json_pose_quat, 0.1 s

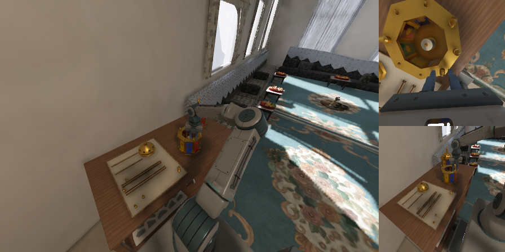R 439 -345 187, -1 0 -100, -79 -61 1, 30. Base. Camera -13 121 796, 58 -54 -61, -68 -74 1
{"arm": {"position": [0.439, -0.345, 0.187], "rotation": [0.003, 0.898, -0.441, -0.002], "gripper": 0.030}, "base": [0.000, 0.000, 0.000]}

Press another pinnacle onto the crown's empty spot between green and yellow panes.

{"arm": {"position": [0.439, -0.345, 0.190]}}
